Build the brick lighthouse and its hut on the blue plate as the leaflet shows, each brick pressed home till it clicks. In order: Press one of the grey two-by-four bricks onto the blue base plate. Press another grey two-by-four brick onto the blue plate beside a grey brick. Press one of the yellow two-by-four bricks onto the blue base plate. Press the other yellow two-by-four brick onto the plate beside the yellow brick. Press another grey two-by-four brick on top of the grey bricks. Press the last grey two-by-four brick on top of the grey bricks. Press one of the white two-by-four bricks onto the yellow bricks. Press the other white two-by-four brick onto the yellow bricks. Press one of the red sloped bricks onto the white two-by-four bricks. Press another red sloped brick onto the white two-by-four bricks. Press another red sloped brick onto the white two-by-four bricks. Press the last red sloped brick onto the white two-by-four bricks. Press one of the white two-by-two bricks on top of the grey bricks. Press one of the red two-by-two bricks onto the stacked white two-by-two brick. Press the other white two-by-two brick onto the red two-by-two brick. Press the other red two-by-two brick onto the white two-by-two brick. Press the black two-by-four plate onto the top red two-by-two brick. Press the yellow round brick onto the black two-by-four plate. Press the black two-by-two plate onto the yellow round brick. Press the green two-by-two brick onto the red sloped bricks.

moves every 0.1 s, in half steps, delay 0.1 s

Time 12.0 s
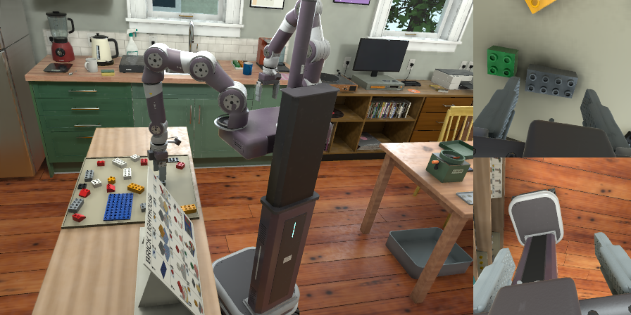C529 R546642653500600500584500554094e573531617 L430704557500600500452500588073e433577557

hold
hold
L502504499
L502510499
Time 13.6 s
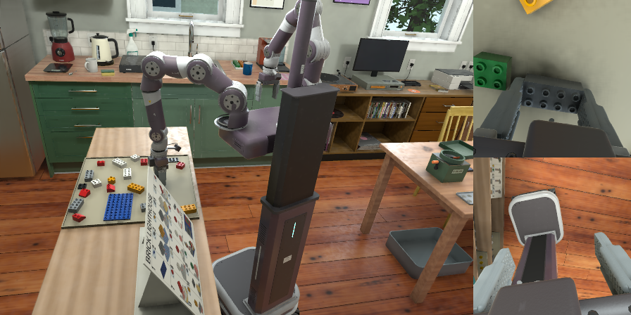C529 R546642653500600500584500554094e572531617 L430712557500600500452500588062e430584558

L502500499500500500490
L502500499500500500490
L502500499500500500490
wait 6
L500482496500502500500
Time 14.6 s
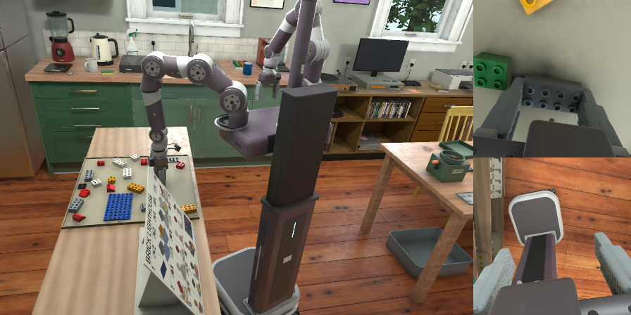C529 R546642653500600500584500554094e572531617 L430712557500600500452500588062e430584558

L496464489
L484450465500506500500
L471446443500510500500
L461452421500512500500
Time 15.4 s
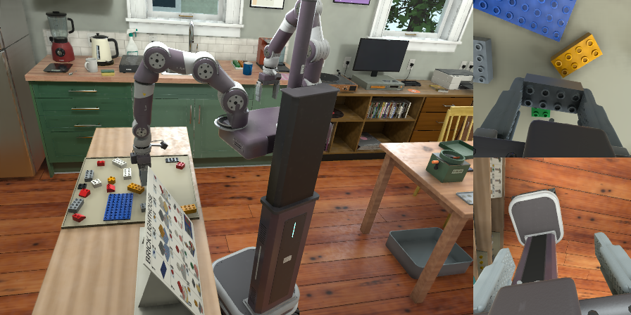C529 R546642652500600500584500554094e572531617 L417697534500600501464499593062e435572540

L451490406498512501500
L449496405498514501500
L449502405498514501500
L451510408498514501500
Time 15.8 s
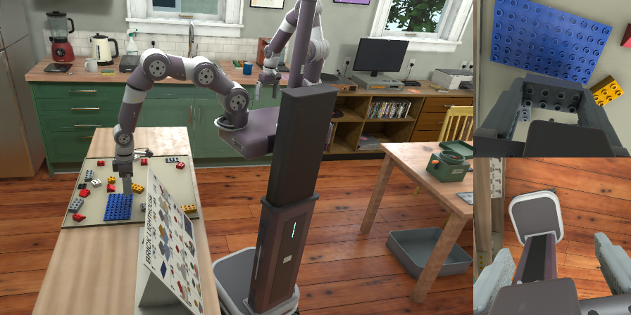C529 R546642652500600500584500554094e572531617 L407696514500600501474499597062e436575527

L456518421498512501500
L469524444
L484526470498504501500
L493516488
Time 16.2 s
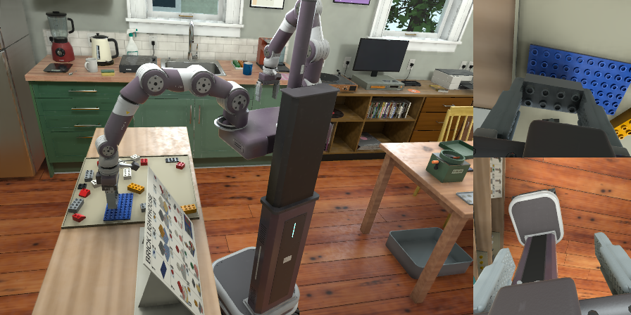C529 R546642652500600500584500554094e572531617 L399700499500600501480499598062e435585519

hold
L501500502
hold
L501502502
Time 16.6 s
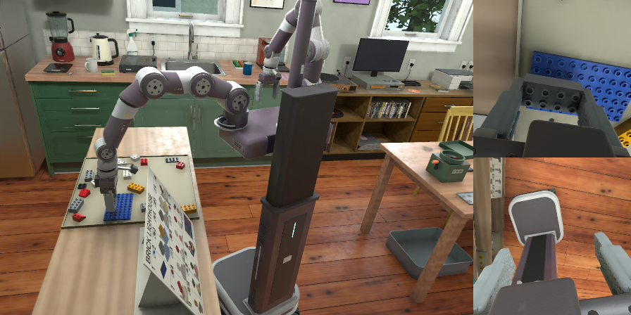C529 R546642653500600500584500554094e572531617 L398702498500600500481500598062e435588518

L502516503
L505530504
L504532502
L503524501
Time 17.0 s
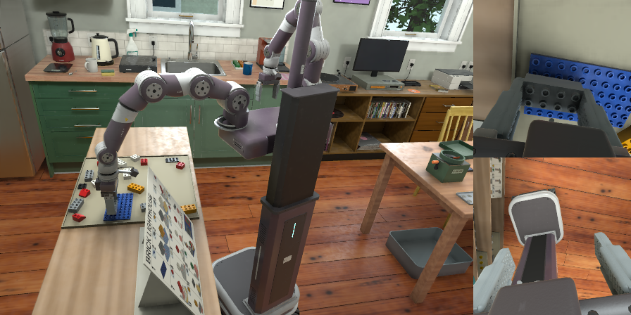C529 R546642652500600500584500554094e572531617 L398706499500600501481500598062e434591518

L501516502
L501510502
hold
L501502502
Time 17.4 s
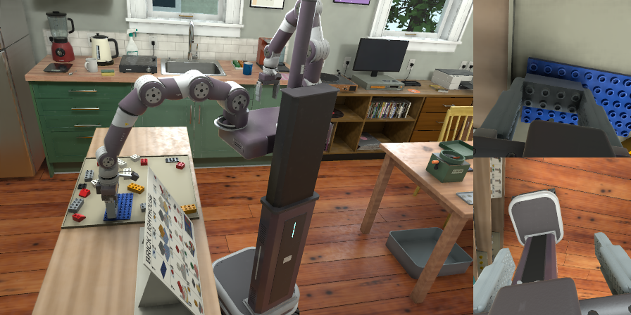C529 R546642653500600500584500554094e572531617 L398709499500600500481500598062e433594517

L502502499
hold
L502508499
L503512501
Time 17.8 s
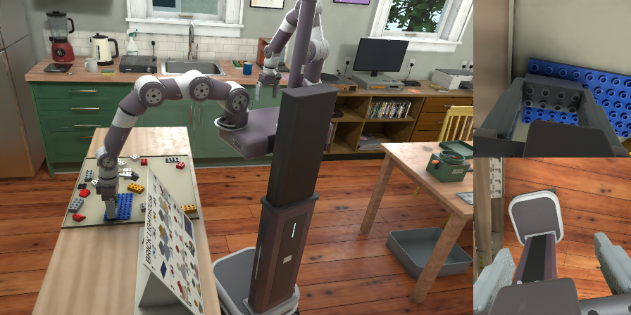C529 R546642653500600500584500554094e572531617 L398710499500600501481500598062e433595517

L503518501498500501500
L503522501
L501526502
L501524502
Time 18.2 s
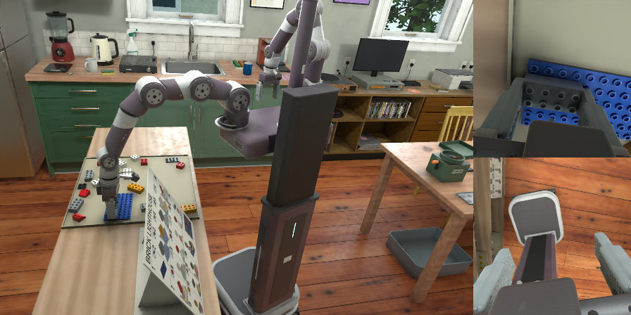C529 R547642653500600500584500554094e572531617 L398710499499600500481500598062e433596517

hold
L503524501
hold
hold
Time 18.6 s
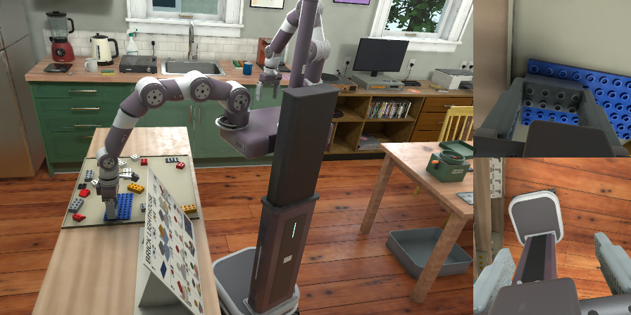C529 R547642653500600500584500554094e572531617 L398710499500600500481500598062e433596517

L503512501
L503500501500500500514
L503498501
hold
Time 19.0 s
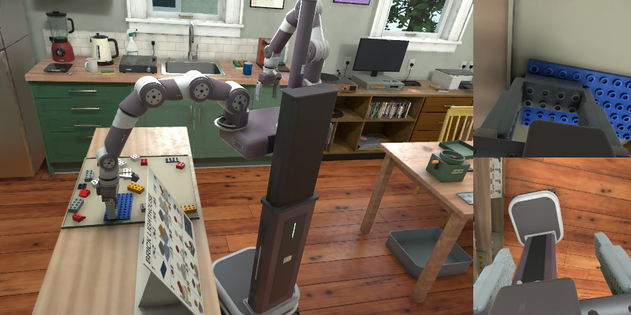C529 R546642652500600500584500554094e572531617 L398711499500600500481500598075e433595517

hold
L504492502500498500500
L504480502500494500500
L505468504500490500500
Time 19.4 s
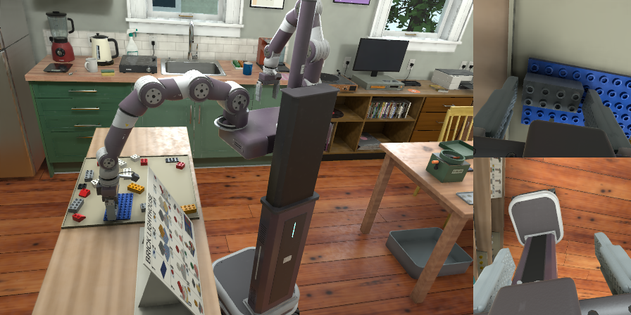C529 R546642653500600500584500554094e573531617 L398710499500600500480500598076e433595517

L509464504500480500500
L515468505500468500503
L520474507500462500500
L521478508500462500500
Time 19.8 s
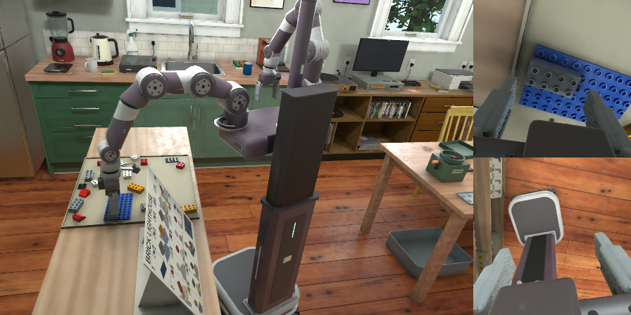C529 R546642652500600500584500554094e572531617 L400703500499600500463500593079e435588518

L521482508502462499500
L521484508502462499500
L524488509500462500500
L525488511500460500500
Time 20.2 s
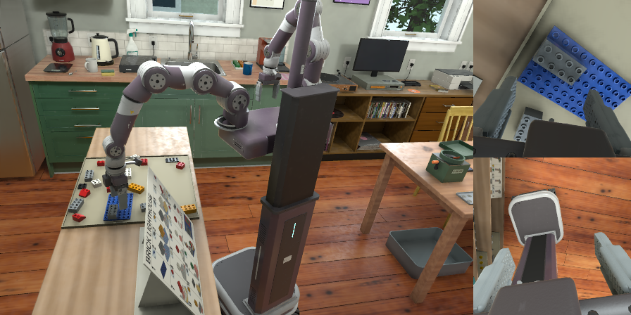C529 R546642652500600500584500554094e572531617 L405700501500600500438500579079e437583518

L525490511500460500500
L527492510502462499500
L527494510502462499500
L527494510500462500500
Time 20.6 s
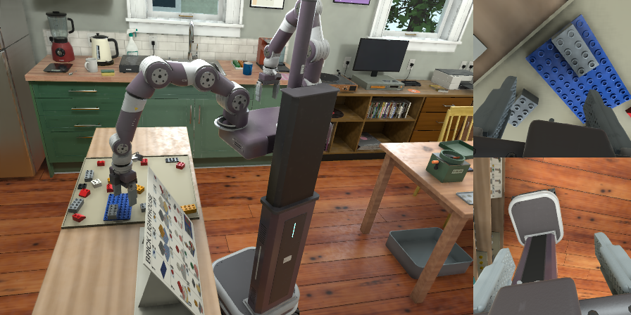C529 R546642653500600500584500554094e572531617 L410698503500600500418500558079e438579519

L527496510500462500500
L528498512500462500500
L525498511500462500500
L525500511500462500500
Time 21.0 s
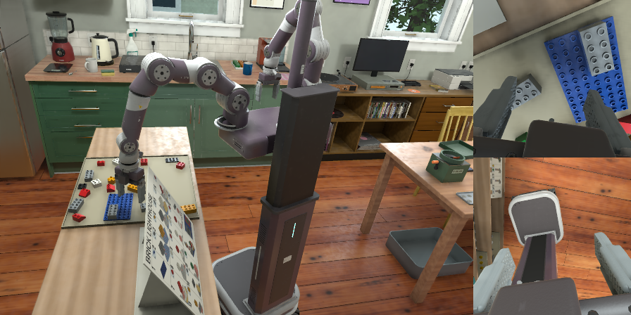C529 R546642652500600500584500554094e572531617 L415698506500600500405500532079e440576519

L527500510502462499500
L527502510500462500500
L528504512500460500500
L525504511500460500500
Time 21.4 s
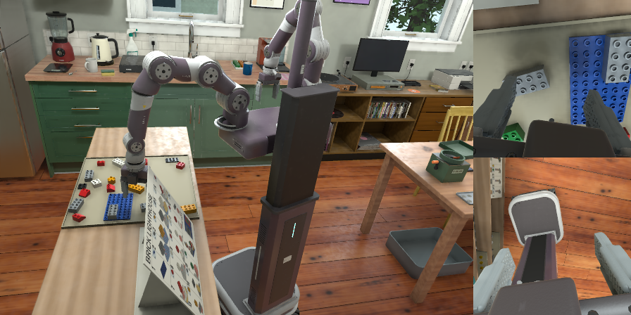C529 R546642652500600500584500554094e572531617 L420698508500600500400500503079e441575520

L524506509500462500500
L524508509500462500500
L525512511500464500500
L524514509500466500500
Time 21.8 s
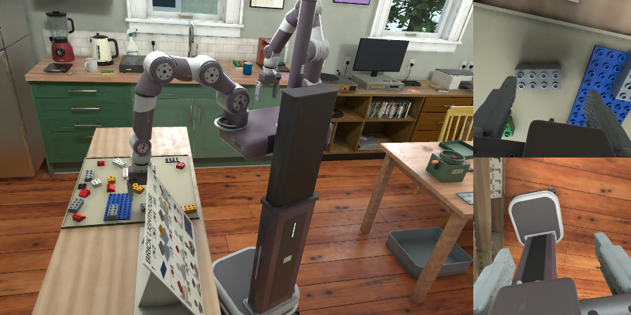C529 R546642652500600500584500554094e572531617 L425700510500600500403500474079e442575519

L518518508500474500500
L515520505500484500500
L509512504
hold
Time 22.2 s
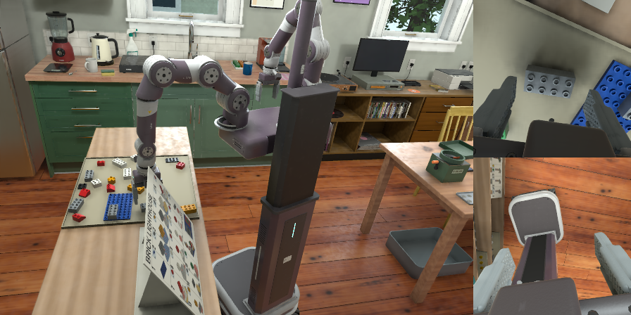C529 R546642652500600500584500554094e572531617 L429704511500600500409500459079e441578519

L501498502
hold
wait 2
L501510502
L502520503
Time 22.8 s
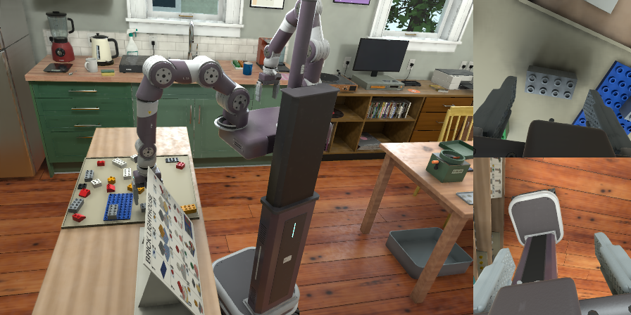C529 R546642652500600500584500554094e572531617 L429704511500600500409500459079e441578519

L502526503
L502528503
L501522502
L503514501
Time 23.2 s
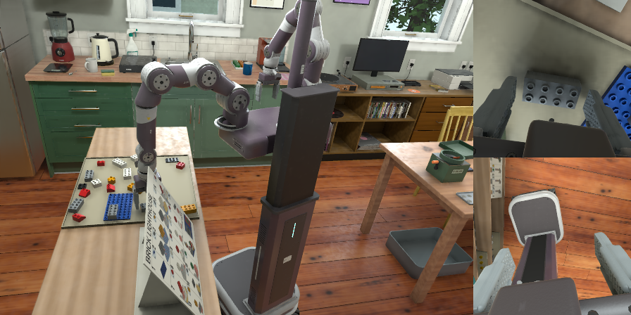C529 R546642652500600500584500554094e572531617 L429711512500600500409500459079e439583518

L503506501
hold
hold
L500498500500500500460
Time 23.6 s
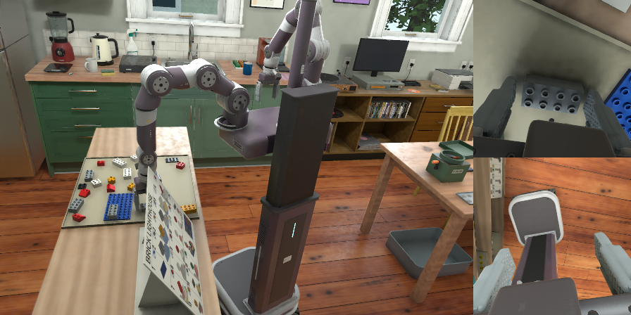C529 R546642652500600500584500554094e572531617 L429712512500600500409500459079e439585518

L500498500500500500460
L503498501501500502460
L503498501501500502490
L503498501500500500490
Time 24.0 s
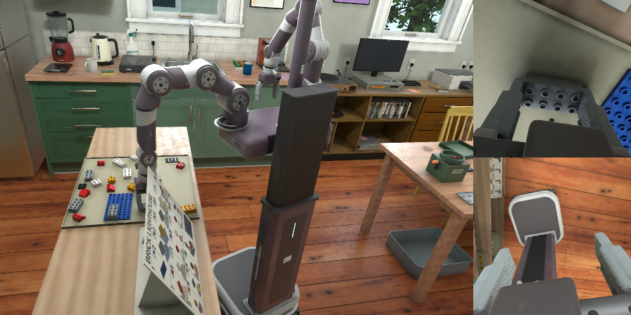C529 R546642652500600500584500554094e572531617 L429712512500600500409500459062e439585518

L501500502500500500490
hold
hold
hold
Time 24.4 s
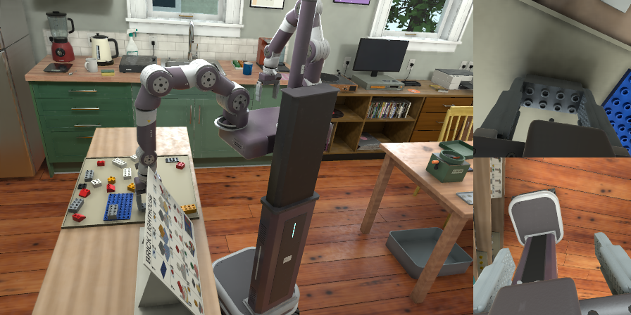C529 R546642652500600500584500554094e572531617 L429712512500600500409500459062e439585518

hold
L497484502500504500500
L493472504500510500500
L490468506500520500500
L486474508500530500500
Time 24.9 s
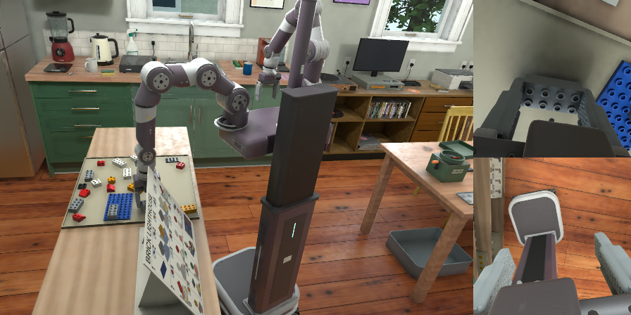C529 R546642652500600500584500554094e572531617 L428709512500600500407500464062e439583519

L482478508500536500500
L481482507500538500500
L481486504500538500500
L481488504500540500500
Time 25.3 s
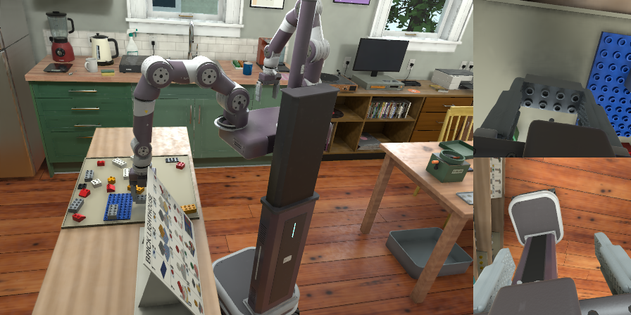C529 R546642652500600500584500554094e572531617 L424704513500600500401500490062e439579521

L483488503500538500500
L483488503500538500500
L482488501500538500500
L481488500500538500500
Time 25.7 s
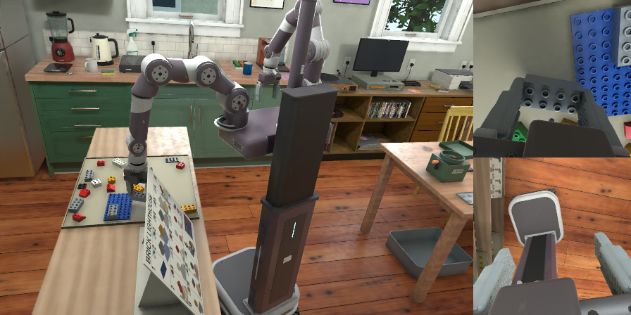C529 R546642652500600500584500554094e572531617 L419702514500600500402500519062e438578523

L482490497500538500500
L481492495500540500500
L482492492500538500500
L481490491499538503500
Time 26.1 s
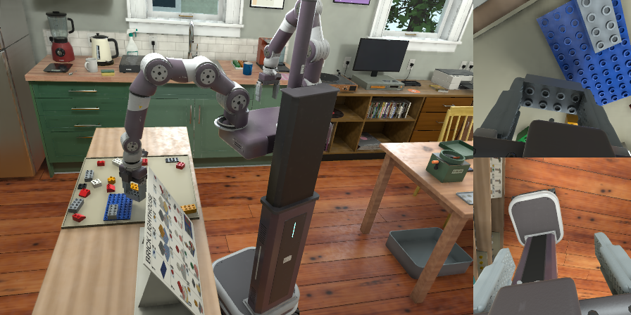C529 R546642652500600500584500554094e572531617 L415701513500600500411500546062e438578524

L482492490499538503500
L486494488500538500500
L488496484500538500500
L487496482500540500500
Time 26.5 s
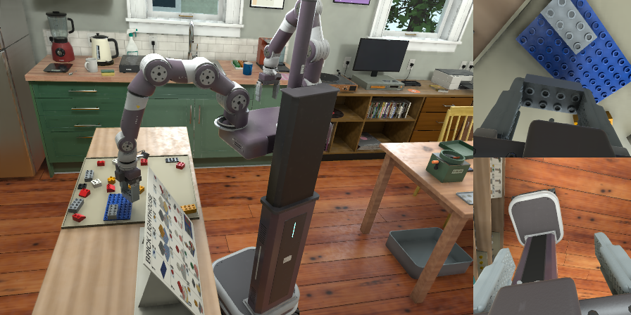C529 R546642653500600500584500554094e572531617 L411699510500600500428500569062e438578523

L489496481498540501500
L489496481498538501500
L492500482500538500500
L493502481499538498500
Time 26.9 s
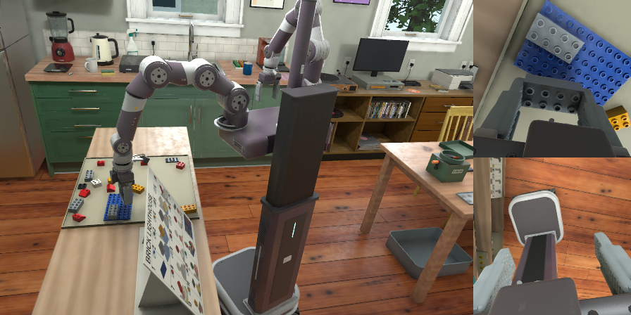C529 R546642652500600500584500554094e572531617 L408699506500600500451500587062e438579521

L494504478498538501500
L494506478498534501500
L496512481500526500500
L496514486500516500500
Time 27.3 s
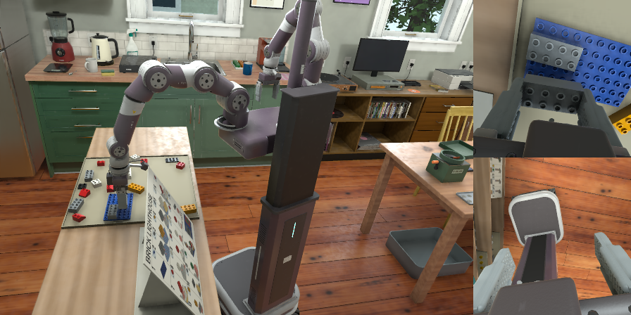C529 R546642652500600500584500554094e572531617 L407701502500600500475500597062e437582519

L500510493
L502502499498502501500
hold
L503498501
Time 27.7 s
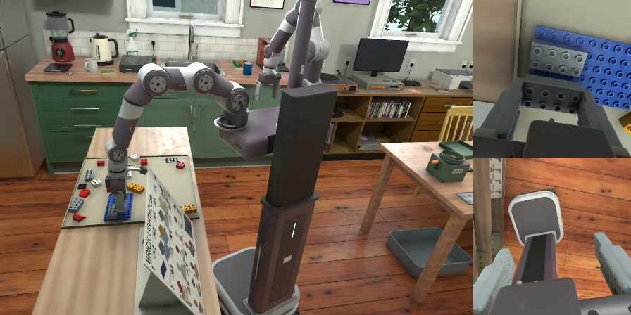C529 R546642652500600500584500554094e572531617 L406703500500600500480500598062e437585517

L503500501
L503506501
L503512501500502500500
L501518502
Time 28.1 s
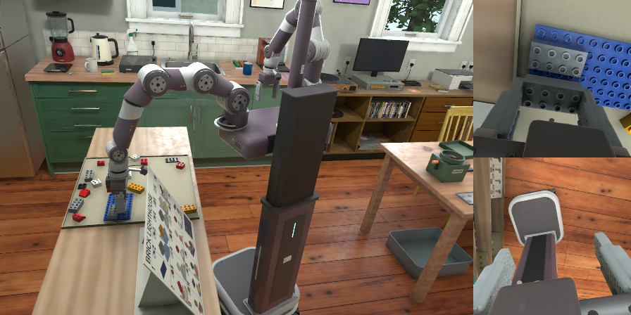C529 R546642652500600500584500554094e572531617 L407704500500600500480500598062e437585517

L500520500
L500516500
L500514500
L500510500
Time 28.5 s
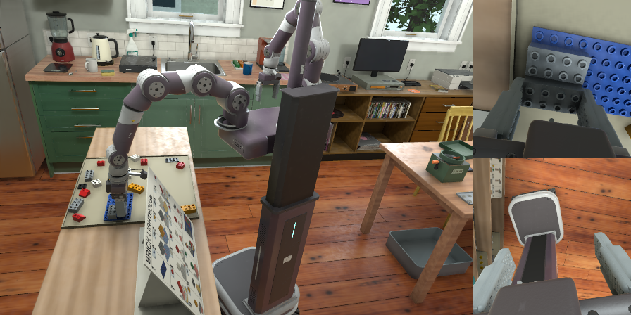C529 R546642652500600500584500554094e572531617 L406708500500600500481500598062e436589517

L501506502
L501502502
hold
hold
L502500499
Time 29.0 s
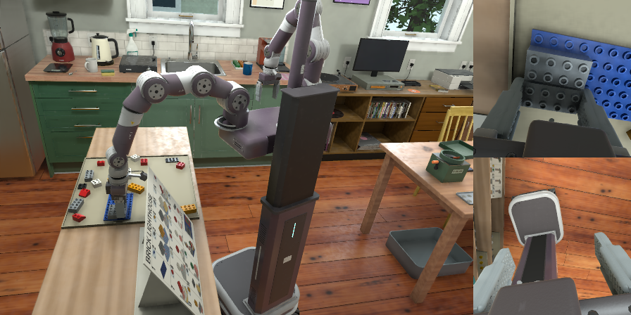C529 R546642652500600500584500554094e572531617 L406710500500600500481500598062e436591517

L502506499
L501512502
L501516502
L501522502
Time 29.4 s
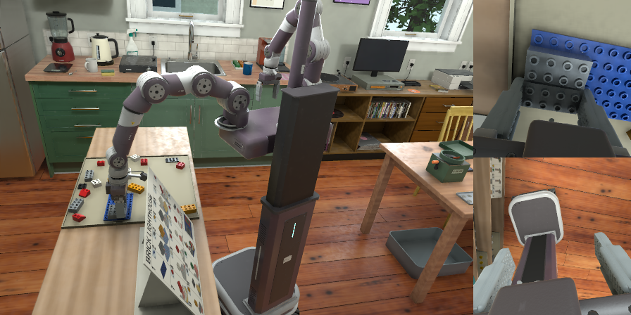C529 R546642653500600500584500554094e572531617 L406710500500600500481500598062e435591517

L501526502
L501524502
hold
hold
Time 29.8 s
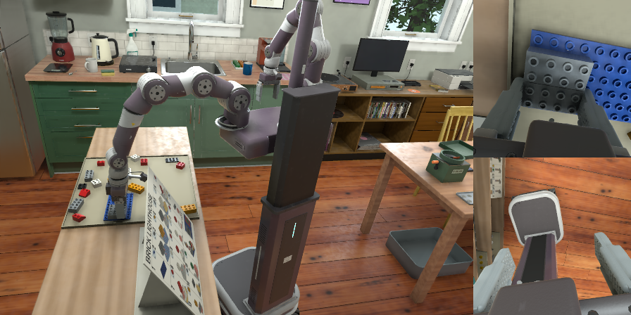C529 R547642653499600500584500554094e572531617 L406711500500600500481500598062e435593517

hold
L501510502
L501500502500500500514
L501498502
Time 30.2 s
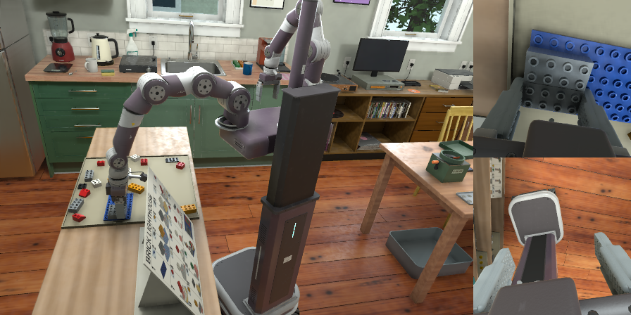C529 R546642653500600500584500554094e572531617 L406711500500600500481500598062e435592517

hold
hold
L505492501
L506478503
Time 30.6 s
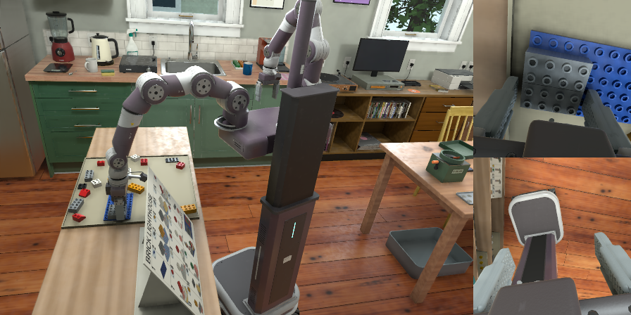C529 R546642653500600500584500554094e573531617 L406711500500600500481500598076e435592517

L511464507
L533452520500496500500
L557446534500492500500
L578450542502492499500
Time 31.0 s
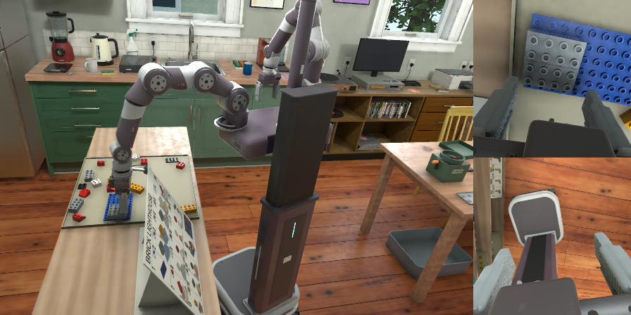C529 R546642652500600500584500554094e572531617 L411703503499600500479500598076e437584518

L592460541502492499500
Re500502500 L600472536501492497500e527450503
L603480530501490497500
L604488520500490500500
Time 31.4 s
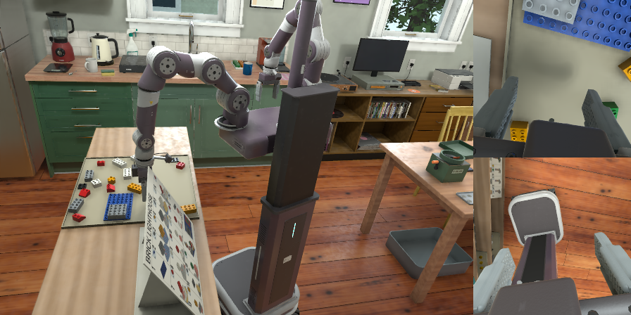C529 R546642653500600500584500554094e572531617 L430695511500600500473500596076e444571520

Re500502500 L608496513500492500470e527484470
L610504505502492499500e529498455
L606512495501490497500e537514445
L597526487499490498500e538532438
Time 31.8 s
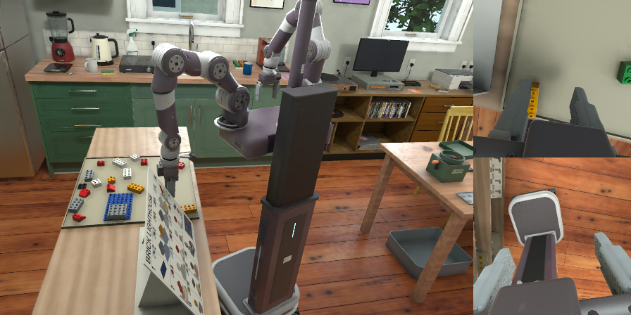C529 R546642653500600500584500554094e573532616 L452695513499600500467499594046e450567514

L584538485499492498500
L557542490
L528536493
L508520498
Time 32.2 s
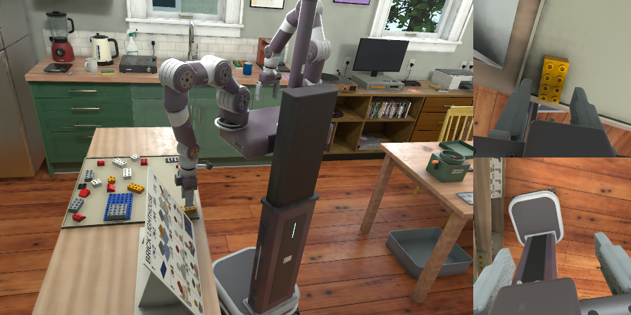C529 R546641652500600500584500554094e573532616 L466703511499600501463499593046e458575502

hold
L501500502
hold
hold
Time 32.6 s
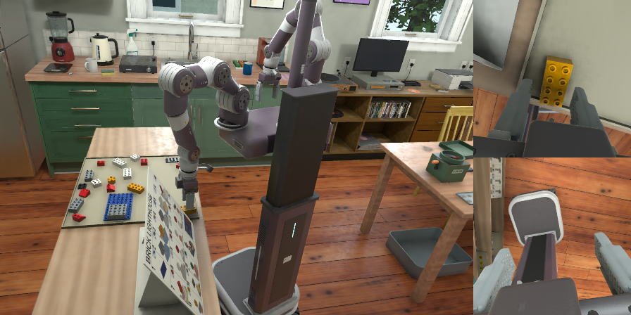C529 R546642652500600500584500554094e573532616 L467704511500600500463500593046e458578500

hold
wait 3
L499510505
L498520508
L497526506
